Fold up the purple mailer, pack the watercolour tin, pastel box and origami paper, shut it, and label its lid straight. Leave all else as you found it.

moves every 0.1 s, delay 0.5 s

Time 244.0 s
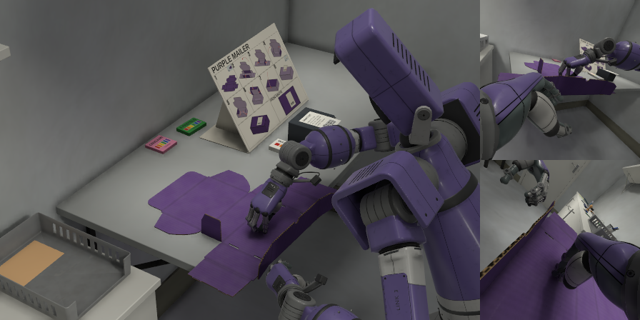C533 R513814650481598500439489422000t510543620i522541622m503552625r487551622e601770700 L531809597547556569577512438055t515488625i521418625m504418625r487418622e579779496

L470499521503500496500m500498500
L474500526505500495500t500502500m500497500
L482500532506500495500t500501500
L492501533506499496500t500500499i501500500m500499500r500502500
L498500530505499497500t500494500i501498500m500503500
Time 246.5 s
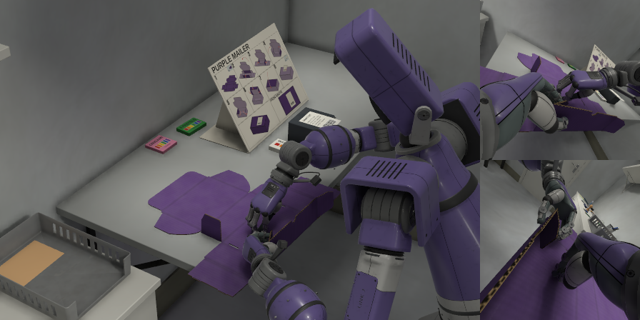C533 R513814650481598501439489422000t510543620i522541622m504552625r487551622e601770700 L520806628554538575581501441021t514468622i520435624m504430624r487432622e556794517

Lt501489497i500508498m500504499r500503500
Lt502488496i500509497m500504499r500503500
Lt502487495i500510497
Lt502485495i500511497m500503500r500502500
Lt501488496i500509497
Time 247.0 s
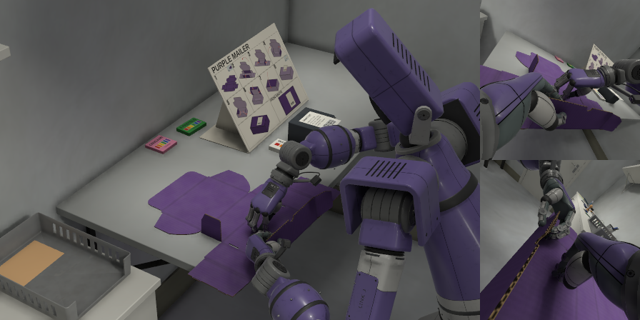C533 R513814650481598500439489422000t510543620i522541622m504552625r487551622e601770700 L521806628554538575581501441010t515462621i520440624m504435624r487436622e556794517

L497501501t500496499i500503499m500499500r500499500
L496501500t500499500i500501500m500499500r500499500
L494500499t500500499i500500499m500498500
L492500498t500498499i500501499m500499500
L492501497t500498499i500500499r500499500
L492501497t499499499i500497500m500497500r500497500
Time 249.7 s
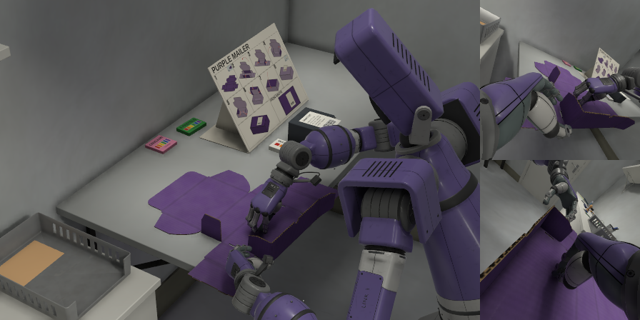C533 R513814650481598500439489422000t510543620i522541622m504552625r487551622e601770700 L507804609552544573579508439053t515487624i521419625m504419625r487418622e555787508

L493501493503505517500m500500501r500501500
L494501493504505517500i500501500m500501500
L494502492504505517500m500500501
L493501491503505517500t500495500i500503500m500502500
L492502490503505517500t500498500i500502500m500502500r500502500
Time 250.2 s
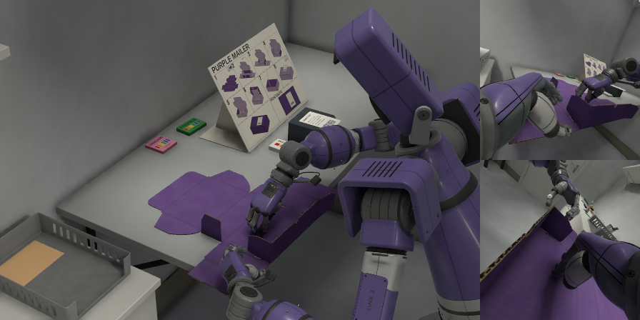C533 R513814650481598500439489422000t509543620i522541622m504552625r487551622e601770700 L503805604542554573567536435052t515486624i521420626m504420625r487419622e558791511

L489502488504505518500t500496500i500503500
L486503485504504517500t501492499i500505499m500504499r500503500
L483503482503504517500t500499500i500502500m500501500
L483504482503505517500t500494500i500504500m500503500
L484505485503505518500t500503500i500499500m500501500
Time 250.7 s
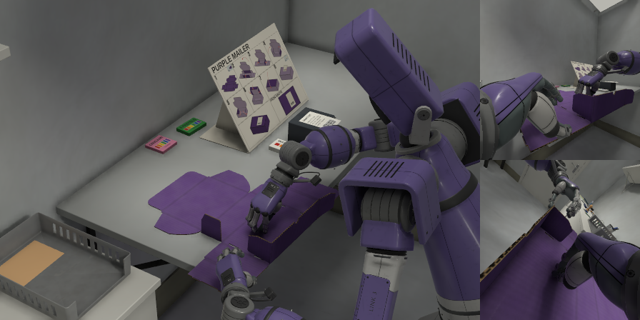C533 R513814650481598500439489422000t509543620i522541622m504552625r487551622e601770700 L499805600530561574545559433048t515484624i521422626m504421626r487420622e559794515

L488505490503505517500t500502500
L491505493503505517500i500498500
L493505495503504516500
L496503498502503510500
hold
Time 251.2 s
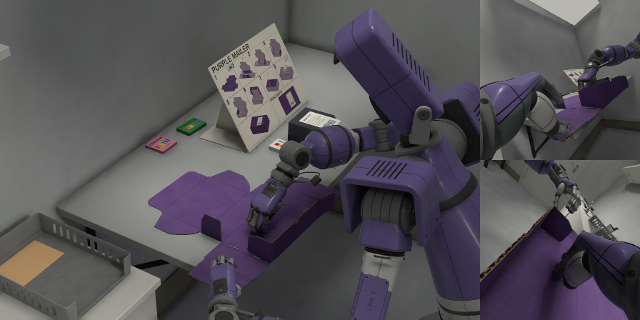C533 R513814650481598500439489422000t509543620i522541622m504552625r487551622e601770700 L491807591516563576518574435038t515478624i521427625m504424625r487423622e554795519

hold
hold
L500516505
L502527510501501499500
Rt501500500 L507517518502503499500
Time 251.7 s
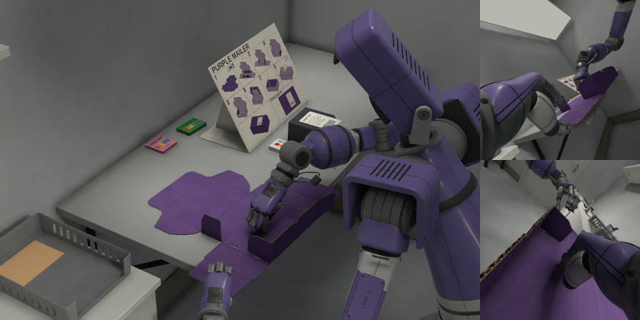C533 R513814650481598500439489422000t509543620i522541622m504552625r487551622e601770700 L488809588506561579495579439041t515481624i521425625m504425625r487423622e551795522

L510496521502504500500
L509474518500504500500
L507461514499504500500e496494491
L506456515498505501500
L509456521497507500500
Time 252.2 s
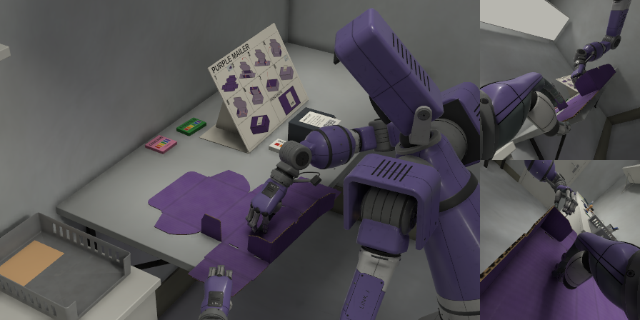C533 R513814650481598500439489422000t509543620i522541622m504552625r487551622e601770700 L489815591507560579495580440042t515481624i521425625m504425625r487423622e550797525

L512461528497507500500
L514467533497507501500t500498501
L517472538497508501500
L517478539497508500500
L517485540498508501500
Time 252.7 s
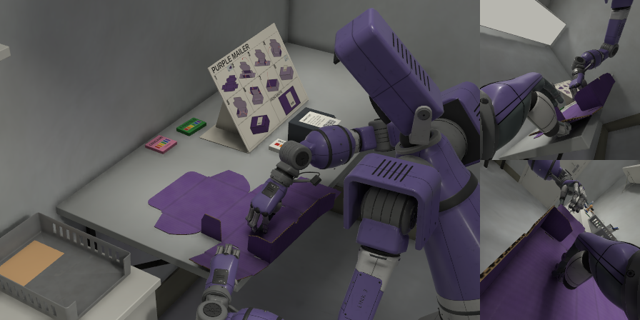C533 R513814650481598501439489422000t510543620i522541622m504552625r487551622e601770700 L494797601515562577488578439043t515483624i521425625m504425625r487423622e547795523

L514491536498507501500
L500495515498506501500t500497499
L483499490498506501500
L470502472498506501500
L464504465498506500500
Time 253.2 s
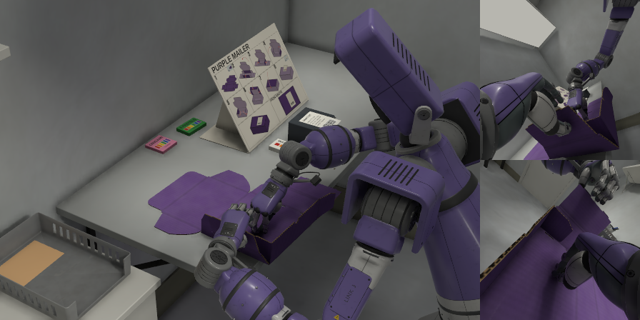C533 R513814650481598500439489422000t510543620i522541622m504552625r487551622e601770700 L504783620524567570478574437043t515483625i521425625m504425625r487423622e537793530

L463505461499506500500
L466506462499505500500t499500500
L478504475t500501500
hold
hold
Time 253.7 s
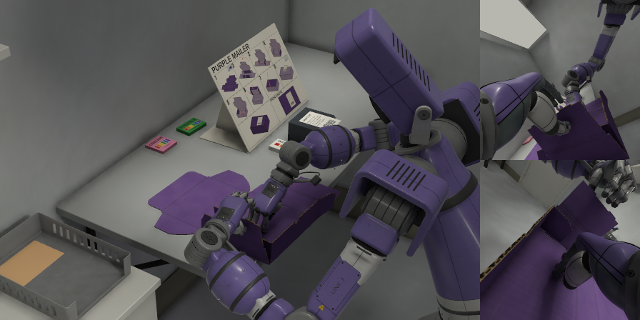C533 R513814650481598500439489422000t510543620i522541622m504552625r487551622e601770700 L497782617530570565470571437041t515480624i521425625m504425625r487423622e528788532

Lt500501500
L499502502499500501500r500502499
L497504513495501506500t500496500i500502500m500501500
L495506526491501510500t500499500r500502500
L494507533489501513500t500495500i500503500m500501500
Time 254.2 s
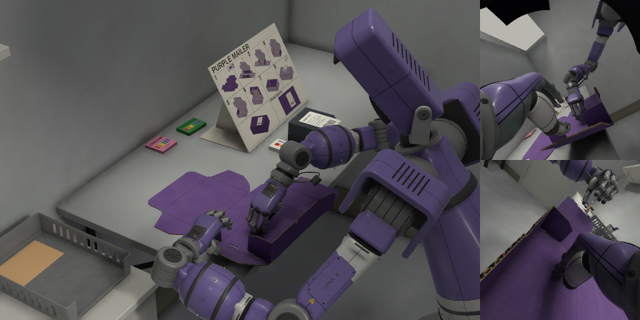C533 R513814650481598500439489422000t510543620i522541622m504552625r487551622e601770700 L486784604534570562467571438041t515481624i521425625m504425625r487423622e523783531

L495508534488500514500t500499500i500501500m500502500r500502500
L495508533488500513500t500497500i500502500m500501500r500501500
L495508534488500513500t500501500i500501500m500502500r500502500
L494508533488501513500t500498500i500501500m500501500r500501500
L495508533488501514500t500501500m500502500r500501500
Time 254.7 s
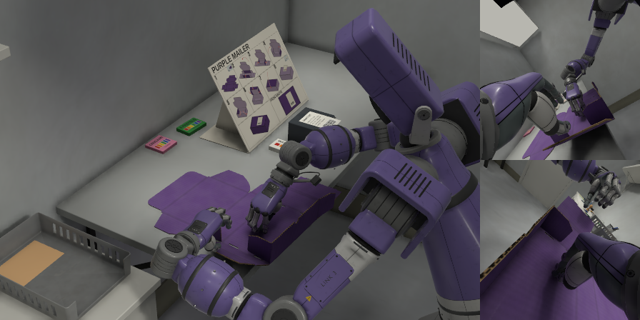C533 R513814650481598500439489422000t510543620i522541622m504552625r487551622e601770700 L485787613525581554457559431038t515479624i521427625m504426625r487426622e519781536

L495508533489501514500t500496500i500502500m500501500r500501500
L495509534489501514500t500499500i500501500m500502500r500502500
L495509534488500513500t500496500i500502500m500501500
L495510532489500513500t499500500m500501500r500502500
L495513526491500511500t500497500
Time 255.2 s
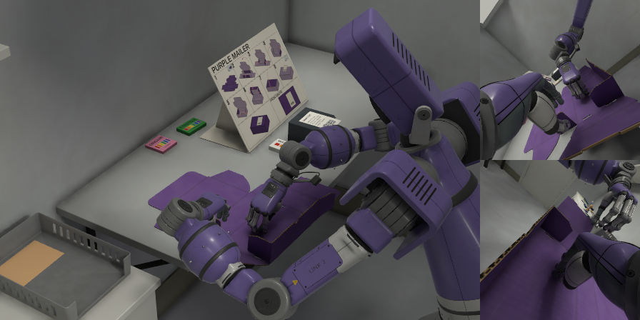C533 R513814650481598500439489422000t510543620i522541622m504552625r487551622e601770700 L482791627507593536446534423034t515477624i521429625m504428625r487428622e512777547

L494518519494500507500t501492498i500505499m500502499r500503500
L494523511497500503500t501500500i500500501m500501500
L494525506t500494499i500504500m500502500
L496517502t499503501i500500501m500501501
L498507501t500499500i500503499
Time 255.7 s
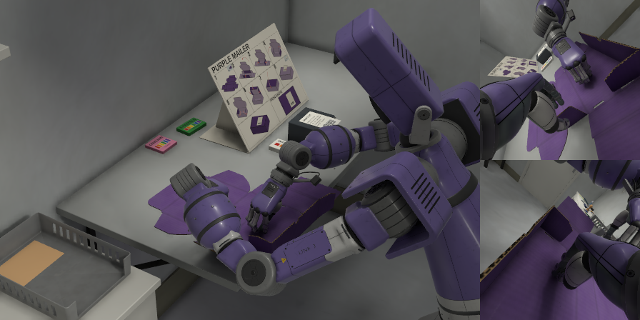C533 R513814650481598500439489422000t510543620i522541622m504552625r487551622e601770700 L479796644484597517441504420029t515474624i521431625m504430625r487430622e508772562

Lt500504501i500499500m500501500
Lt500499501i500504500m500503500r500503500
Lt500497500i500504500m500505500r500505500
Lt500495500i500505500m500505500r500505500
Lt500495500i500505500m500505500r500505500
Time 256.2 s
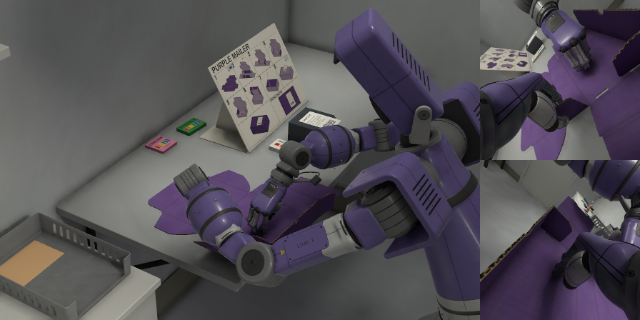C533 R513814650481598500439489422000t510543620i522541622m504552625r487551622e601770700 L477805648480597513441498420022t515470624i521434626m504432625r487433622e509773566

Lt500496500i500505500m500505500r500505500
Lt500496500i500505500m500505500r500505500
Lt500495500i500505500m500505500r500505500
Li500505500m500505500r500505500
Lt500495500i500505500m500505500r500505500
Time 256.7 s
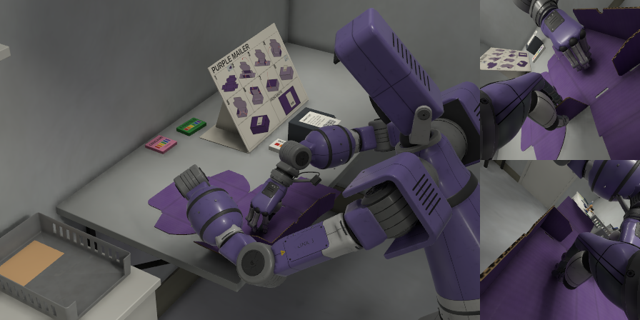C533 R513814650481598500439489422000t510543620i522541622m504552625r487551622e601770700 L477805648480597513441498420012t515466625i521441626m504439625r487439622e509773566

Lt499500500i500502500m500505500r500504500
Lt501487495i499508496m500503498r500505500
Lt503473488i499515493m500505496
L500501500t505464480i498520489m501508494
L505497496501500500500t504466482
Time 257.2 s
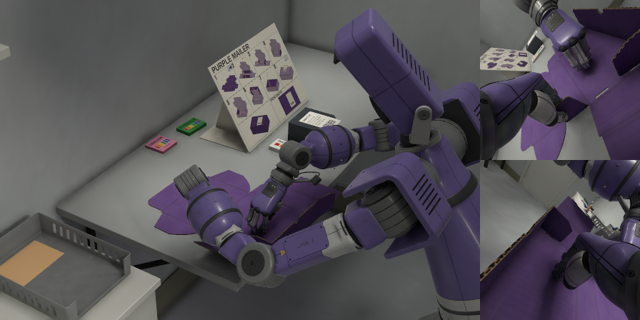C533 R513814650481598500439489422000t510543620i522541622m504552625r487551622e601770700 L477805648480597513441498420001t515462625i521447626m504446626r487447622e509773566

L510494491502501500500i497522489m500510495r500501500
L513495488504501502500m500510495
L515497486506501504500
L518499485508502507500
L519502485508502508500
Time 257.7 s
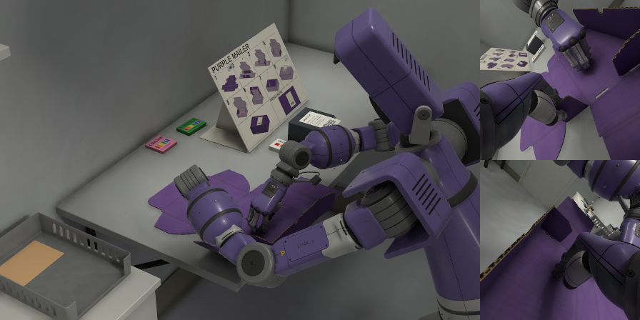C533 R513814650481598500439489422000t510543620i522542622m504552625r487551622e601770700 L477805647479597513441499419000t516459624i522447625m505446624r487451622e509774564

L520507485508503509500
L520512484507503509500
L520517484506503509500
L520522484505503508500
L519527485504504507500
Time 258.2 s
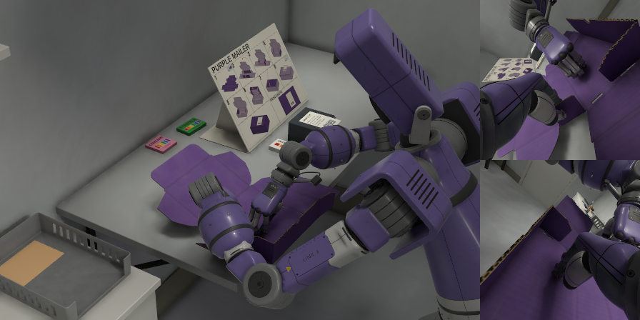C533 R513814649482598500439489422000t510543620i522541622m504553625r487551622e601770700 L483801641468591527439502421000t515459624i520447626m505447624r487452621e514780550

L518531485503504506500
L513531489499502501500
L507529493495501497500
hold
hold
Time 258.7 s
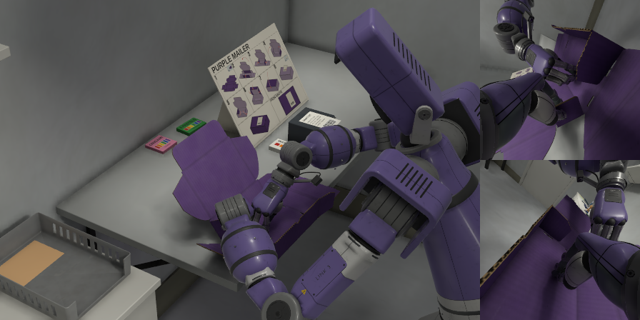C533 R513814649482598500439488422000t510543620i522542623m504553625r487551622e601770700 L491801636449572546435502424000t515459624i520447626m505447624r486453620e524785534

hold
L502523496
L504521495
L505520494
L506520494
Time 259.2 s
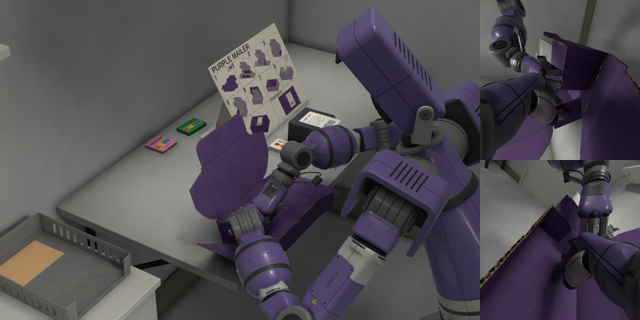C533 R513814649481598500439488422000t510543620i522542623m504553625r487551622e601770700 L493802634445567549433501425000t516459624i520447626m505448624r487453619e528786529

L504520495
hold
hold
Ri502508503
R500512503
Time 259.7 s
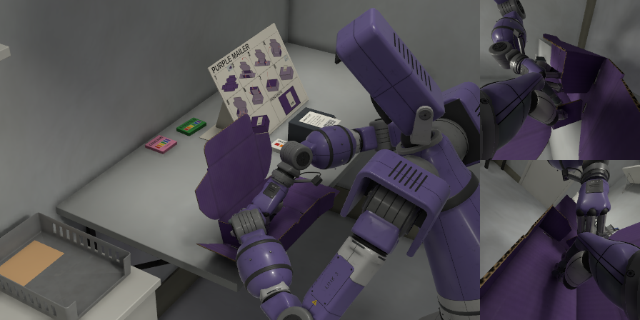C533 R513814649481598500439489422000t510543620i522542623m504553625r487551622e601770700 L496803633446569549433500426000t517460624i520448625m505448624r487454618e529786527

R501503504
R502493507500503498500t501500501i503508503
R505487513497507498500t501498501i502508502m500500499r500501500
R508484519494512497500t501494502i501508502m500503500r500505500
R512487523492515496500t500491501i499510501m500504500r500507500
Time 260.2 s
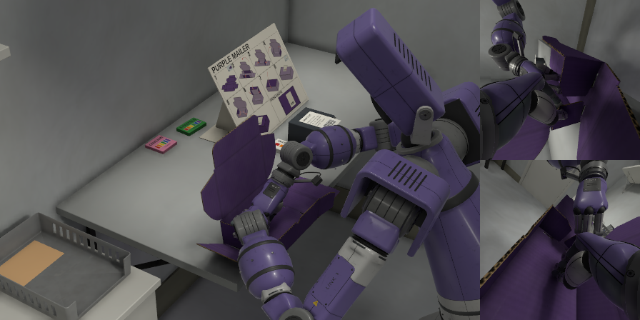C533 R513814649482598500439489422000t510543620i522542623m504553625r487551622e601770700 L496803632446569549433500426000t517460624i520448625m505448624r487454618e529786527

R513491525491517496500t501493501m500504500e527491512
R513494525491517496500t502494502i500510501m500504500r500504500
R513495524491516496500t503495502i499505500m500504500r500504500
R513497523491516496500t504496502
R513498523492517495500t504496502i499501499m500503500r500503500
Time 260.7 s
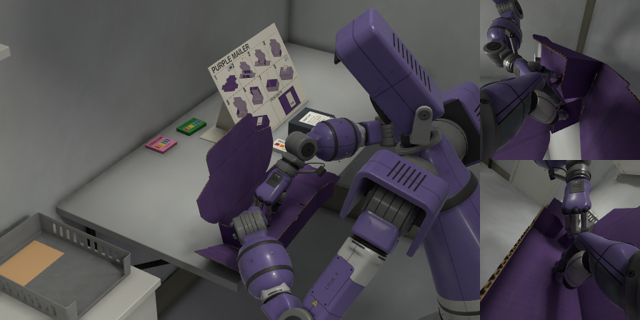C533 R518808656486599496427487433001t511538622i523553626m504555625r487555622e608767704 L496803632446570548433500425000t518460624i520448625m505451623r489458616e529786527

R513498521492517495500
R513497521492517496500t502497501i500503500m500503500r500503500
R512498521491516496500r500502500
R512497522491516496500i499502500
R512496522491517495500m500502500r500502500
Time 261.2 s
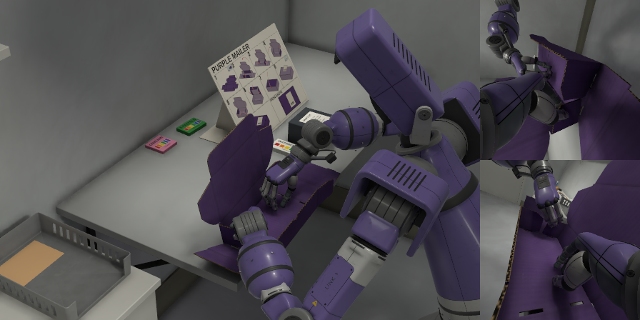C533 R526805668490598484410484460015t516531624i522561626m504561625r487561622e622763708 L496803632447570547433499425000t519460624i520448625m505451623r489459615e529786527

R511495522492517495500t499499500i499501499
R510495521492517496500t498497500i500502500m500503500r500503500
R509494521492516496500t498499499i500501500m500501500r500501500
R507493522491517496500t498498499i500503500m500503500r500503500
R504493522491517496500t499500499i500502500m500501500r500502500
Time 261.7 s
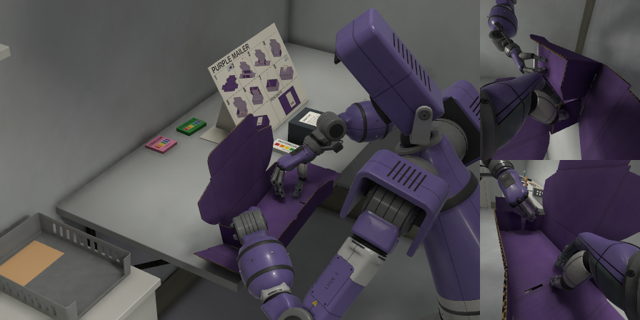C533 R534802679490595470401488496021t518529625i521564626m504564625r487565622e634758710 L496803632447570547433499425000t519460624i520448625m505451622r489459615e529786527

R502494522492516496500t499497500i500504500m500504500r500504500 Lt501465481i499521490m500504498
R499495522492516495500m500502500r500502500
R494496522491517495500t500496500i500504500m500504500r500504500
R489498521491517496500t500498500i500502500m500502500r500501500
R483503520492517496500t500496500i500504500m500504500r500503500e486504502
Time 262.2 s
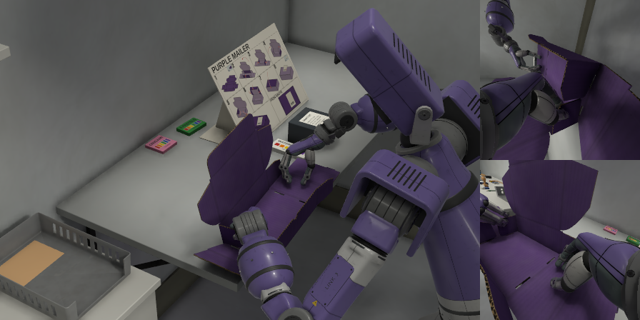C533 R538798689486591460403496524026t515526624i521567626m504567625r487568622e643753711 L496803632447570547433499425000t519460624i520448625m505451622r489460615e529786527

R478507517492516496500t500498500i500501500m500501500r500501500
R479511511494512497500t500499500i500501500
R483514503496508498500t500503500i500497500m500497500r500497500
R489516496t500506499i500497499m500499499
R492517492t501513497i500493498m501497499r500495500
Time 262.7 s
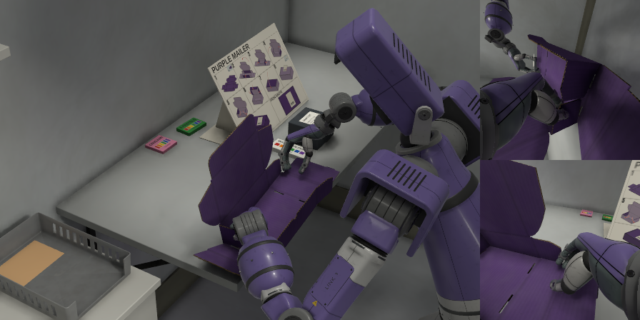C533 R533796700478585451417510554036t515522624i521572626m504572625r487572622e641752711 L497804632447571547433499425000t519460624i521448626m505451622r489460615e529786527

R494518491t502522494i500488497m501494498r500497500
R494516491t503529489i500484496m500491498
R496511495500500499500t502523491i500487496m500492498
Rt498482506i500509503m500502502
R498502500m500505503
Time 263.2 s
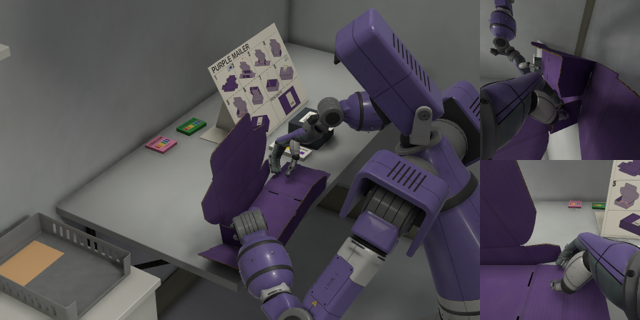C533 R527803700475582449423515561022t516531623i521566624m504570624r487568622e634758710 L496804632447570547433499425000t519460624i521448626m505451623r489459616e529786527

Rt499486506i500505503m500501502r500497500
Rt500501502i500498501m500496501r500495500
Ri500495500m500495500r500495500
Rt500506500i500494500m500495500r500495500
Rt500506500i500494500m500494500r500495500
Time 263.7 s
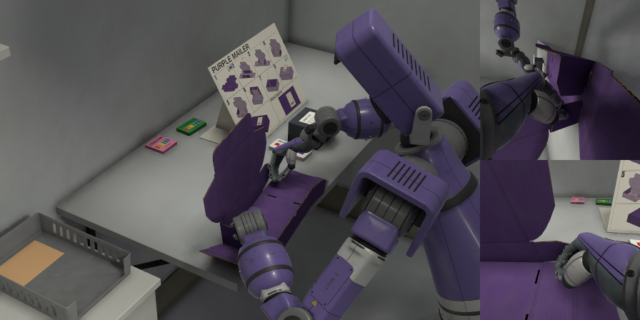C533 R526806698476583449423515562015t515534623i521564625m504566625r488567622e632760709 L496803632447570547433499426000t519460624i521448626m505450623r489458616e529786527

Rt500506500i500494500m500495500r500495500
Rt500505500i500493500m500494500r500495500
Rt500504500i500494500m500494500r500495500
R499501500500501500500t500502499i500498499m500499499r500494500
R502502498502507500500t501512496i499493497m500497498
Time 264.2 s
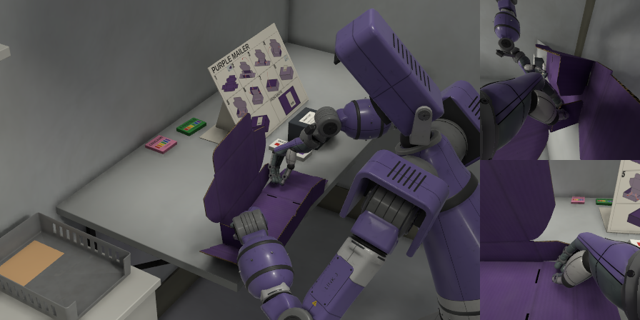C533 R526806698476583449423515561005t515538625i521557626m504558626r488559622e632761709 L496803632447570547433499426000t519460624i521448626m505450623r489458616e529786527

R505502495503514501500t502519492i499488495m500496497
R506502492504518502500t502517494i499491496m500496499
R506501492504518502500t502507498i500497499m500500501
R505501492503518502500t501503499i500500499m500501501
R504502492503518501500i501501500
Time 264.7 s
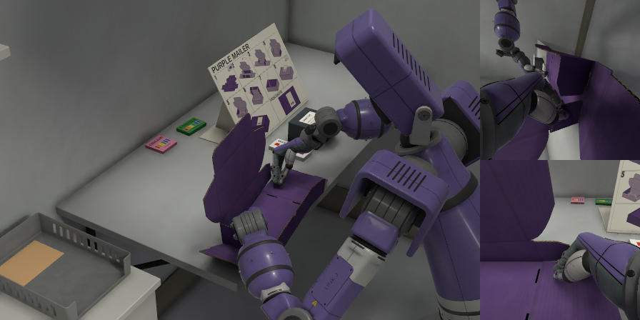C533 R526807698474583451425514565000t515542625i521551626m504553625r488551622e633761709 L496803632447570547433499426000t519460624i521448626m505450623r489458616e529786527

R503502492502518501500
R503502492502518502500
R503502491503518502500t501503499e490517490
R502503491503518501500
R501503491502518501500
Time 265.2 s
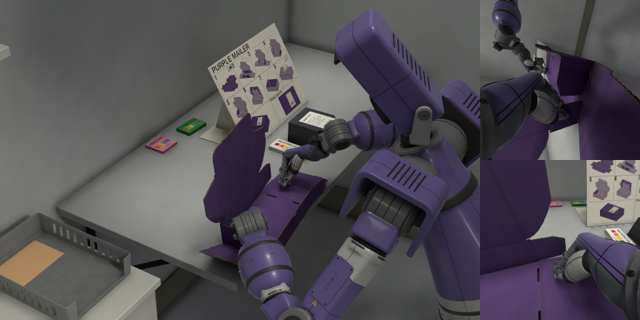C533 R530807694456585470452507588000t514541625i521550625m504552625r488551621e636766706 L496803632447570547433499426000t519460624i521448626m505450623r489458616e529786527

R501503491502518502500
R501503490502518502500
R500504490501518502500
R499504490501518502500
R499504491502516502500e480515484
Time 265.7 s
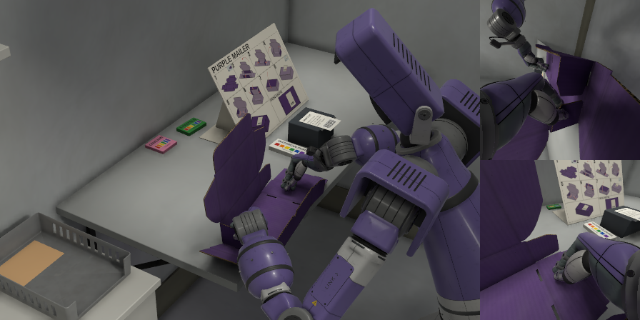C533 R531807690447584488480502598000t514541625i522550625m504552625r488551621e631776700 L496803632447570547433499426000t519460624i521448626m505450623r489458616e529786527

R499503497502504501500
R499502504501491499500
R499502509500484499500
R499501509500483499500
R499501506500488500500
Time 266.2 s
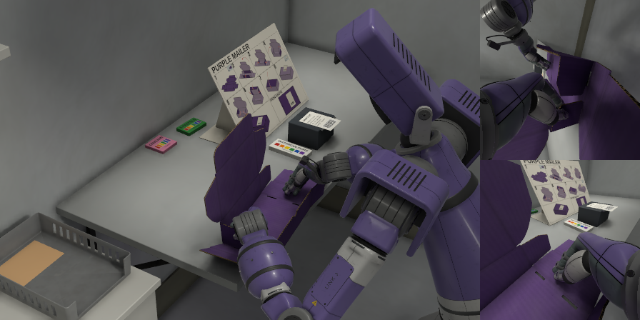C533 R532808686442581509513499599000t514541625i522550625m504552625r488551621e621786691 L496803632447570547433499426000t519460624i521448626m505450623r488457616e529786527

R499501503500495500500
hold
R498501500
hold
hold
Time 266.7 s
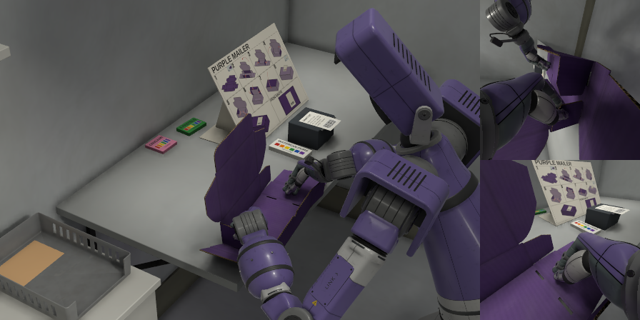C533 R532808688442581497491498600000t514541625i522550625m504552625r488550621e629780697 L496803632447570548433499426000t519460624i521448626m505450623r489457616e529786527

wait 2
Rt501503498
Ri500501500
Rt501504499
Rt501505499i501503501m500499500
R497495502500498500500t501504499i501505501m500500499r500501500
R496486505500494499500t500502499i501502500m500499500
R493482510500489498500t500494500i501505500m500505501r500507501
R491483513499485498500i500507500m500504501r500506501e508474518
R492486515499483498500t501494500i500506500m500505500r500506500
